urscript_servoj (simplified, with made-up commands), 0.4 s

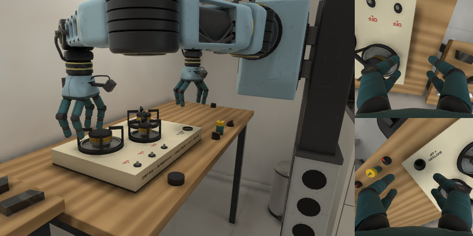R joints 86 37 -89 129 86 -90 37, 330 -68 161, 0 0 -100, 58 81 0, 75, tips 18 -46 131, 19 46 131, -19 46 131, -19 -46 131. L joints 91 79 -94 111 89 -87 -49, 429 369 158, 0 -1 -100, -17 99 -1, 56, tips 18 36 131, 19 -36 131, -19 -37 131, -19 36 131. Torso joints 710. Base. Camera -37 792 361, 42 -86 -28, -89 -45 3
right: servoj([1.4978, 0.6509, -1.5593, 2.2516, 1.5034, -1.5767, 0.6495])
right: rq_move(83)
right: set_thumb([0.018, -0.046, 0.131])
right: set_index([0.019, 0.046, 0.131])
right: set_middle([-0.019, 0.046, 0.131])
right: set_ring([-0.019, -0.046, 0.131])
left: servoj([1.5967, 1.3826, -1.6451, 1.9391, 1.5542, -1.5175, -0.8474])
left: rq_move(127)
left: set_thumb([0.018, 0.036, 0.131])
left: set_index([0.019, -0.036, 0.131])
left: set_middle([-0.019, -0.037, 0.131])
left: set_ring([-0.019, 0.036, 0.131])
set_torso([0.710])
set_base([0.000, 0.000, 0.0000])

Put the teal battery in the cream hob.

right: servoj([1.4975, 0.6466, -1.5597, 2.2452, 1.5036, -1.5767, 0.6479])
right: set_thumb([0.019, -0.046, 0.131])
right: set_ring([-0.019, -0.045, 0.131])
left: servoj([1.5954, 1.3805, -1.6459, 1.9324, 1.5545, -1.5157, -0.8521])
left: rq_move(125)
left: set_thumb([0.018, 0.037, 0.131])
left: set_ring([-0.019, 0.036, 0.132])
set_base([-0.048, -0.086, 0.1029])
